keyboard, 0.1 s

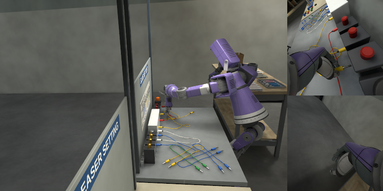R 714 674 2333, 0 100 0, -54 0 84, 26, tips 15 26 124, 24 67 125, 6 67 125, -10 40 66. L 186 840 1991, -6 96 28, -9 -28 96, 8, tips 14 -33 124, 24 -56 126, 7 -57 125, -10 -42 56. Base. Camera 899, -2 32 95, 100 5 0

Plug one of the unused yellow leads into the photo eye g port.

L> a2 x8
